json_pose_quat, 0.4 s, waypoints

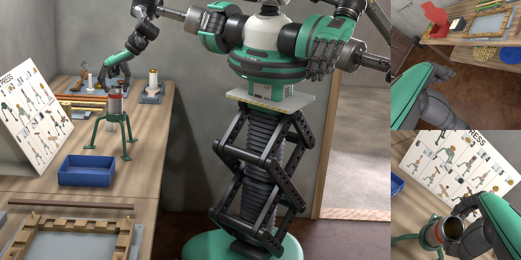R 492 -285 1018, 0 2 -100, 70 -72 -1, 42, tips 13 17 124, 24 74 126, 6 73 125, -10 43 56, -22 42 51. L 417 397 1199, 0 0 -100, -100 0 0, 96, tips 15 12 123, 21 -106 124, 4 -106 125, -13 -107 122, -28 -104 102. Base. Camera 1531 912 1472, -73 -59 -35, -65 76 5
{"right": {"position": [0.492, -0.285, 1.018], "rotation": [0.008, -0.927, -0.376, -0.005], "gripper": 0.042, "thumb": [0.013, 0.017, 0.124], "index": [0.024, 0.074, 0.126], "middle": [0.006, 0.073, 0.125], "ring": [-0.010, 0.043, 0.056], "little": [-0.022, 0.042, 0.051]}, "left": {"position": [0.417, 0.397, 1.199], "rotation": [0.001, -0.707, 0.707, -0.002], "gripper": 0.096, "thumb": [0.015, 0.012, 0.123], "index": [0.021, -0.106, 0.124], "middle": [0.004, -0.106, 0.125], "ring": [-0.013, -0.107, 0.122], "little": [-0.028, -0.104, 0.102]}, "base": [0.000, 0.000, 0.000]}

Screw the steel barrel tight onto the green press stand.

{"right": {"position": [0.492, -0.282, 1.017], "rotation": [0.002, -0.997, 0.080, -0.005], "gripper": 0.027, "thumb": [0.018, 0.031, 0.122], "index": [0.023, 0.066, 0.124], "middle": [0.006, 0.067, 0.123], "little": [-0.021, 0.042, 0.051]}, "left": {"position": [0.418, 0.398, 1.198], "rotation": [0.000, -0.707, 0.707, -0.002]}, "base": [0.000, 0.000, 0.001]}
